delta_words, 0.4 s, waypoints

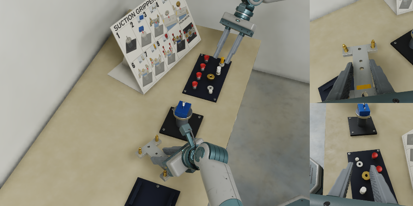R 266 1081 1204, -41 72 -55, -79 1 61, 40. L 26 1076 740, -48 71 51, 73 0 68, 40. Base. Camera 2062, 0 75 67, 100 -1 0

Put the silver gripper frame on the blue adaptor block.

R left 32 down 25 near 35 ccw 25 tipleft 1 L right 30 up 33 away 100 tipaway 1 cw 30 close 10 B500500500
